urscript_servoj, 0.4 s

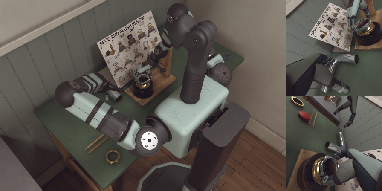R joints 129 5 -14 116 -39 5 -61, 457 -177 900, -2 -3 -100, 62 79 -3, 63, tips 13 3 105, 20 78 105, 6 79 105, -9 36 47. L joints 122 23 44 115 26 14 -41, 493 54 947, 0 0 -100, -82 58 0, 76, tips 13 5 105, 18 -84 105, 3 -84 105, -10 -84 102. Torso joints 755. Base. Camera -239 533 2013, 43 -44 -79, -72 -70 0
servoj([2.2450, 0.0809, -0.2487, 2.0267, -0.6854, 0.0852, -1.0567]) # right
rq_move(56) # right
set_thumb([0.013, 0.003, 0.105]) # right
set_index([0.020, 0.078, 0.105]) # right
set_middle([0.006, 0.079, 0.105]) # right
set_ring([-0.009, 0.036, 0.047]) # right
servoj([2.1334, 0.4065, 0.7724, 1.9994, 0.4534, 0.2441, -0.7115]) # left
rq_move(14) # left
set_thumb([0.013, 0.005, 0.105]) # left
set_index([0.018, -0.084, 0.105]) # left
set_middle([0.003, -0.084, 0.105]) # left
set_ring([-0.010, -0.084, 0.102]) # left
set_torso([0.755])
set_base([0.000, 0.000, 0.0000])

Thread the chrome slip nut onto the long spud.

servoj([2.3218, -0.1039, -0.0745, 2.2051, -0.2067, 0.4824, -0.1663]) # right
rq_move(103) # right
set_thumb([0.014, 0.024, 0.103]) # right
set_index([0.019, 0.067, 0.106]) # right
set_middle([0.005, 0.069, 0.105]) # right
set_ring([-0.009, 0.037, 0.047]) # right
servoj([2.1331, 0.4044, 0.7733, 1.9968, 0.4543, 0.2419, -0.7105]) # left
set_ring([-0.010, -0.083, 0.102]) # left
set_base([0.000, 0.000, 0.0003])
